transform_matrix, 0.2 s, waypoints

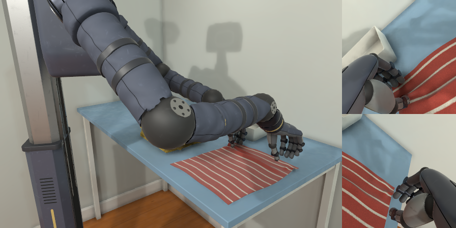R 601 -177 72, 14 7 -99, 89 44 15, 17, tips 15 31 124, 21 63 125, 4 63 125, -12 63 122, -27 66 109. L 552 43 21, 6 3 -100, -89 -44 -7, 24, tips 15 -27 125, 21 -66 125, 4 -66 125, -13 -66 121, -28 -68 109. Base. Camera 173 -854 442, 13 94 -30, 99 -15 -2
right matrix: -0.443 0.886 0.138 0.601 0.897 0.438 0.065 -0.177 -0.003 0.153 -0.988 0.072; gripper: 0.017; thumb: 0.015 0.031 0.124; index: 0.021 0.063 0.125; middle: 0.004 0.063 0.125; ring: -0.012 0.063 0.122; little: -0.027 0.066 0.109
left matrix: 0.443 -0.894 0.065 0.552 -0.896 -0.442 0.033 0.043 -0.001 -0.073 -0.997 0.021; gripper: 0.024; thumb: 0.015 -0.027 0.125; index: 0.021 -0.066 0.125; middle: 0.004 -0.066 0.125; ring: -0.013 -0.066 0.121; little: -0.028 -0.068 0.109
base: 0.000 0.000 0.000

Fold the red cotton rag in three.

right matrix: -0.443 0.887 0.128 0.589 0.896 0.438 0.064 -0.182 0.001 0.143 -0.990 0.077; gripper: 0.019; index: 0.021 0.064 0.125; middle: 0.004 0.064 0.125; ring: -0.012 0.064 0.122
left matrix: 0.443 -0.894 0.066 0.555 -0.897 -0.442 0.032 0.044 0.000 -0.073 -0.997 0.021; gripper: 0.036; thumb: 0.015 -0.021 0.125; index: 0.021 -0.072 0.125; middle: 0.004 -0.072 0.125; ring: -0.013 -0.073 0.121; little: -0.028 -0.075 0.109
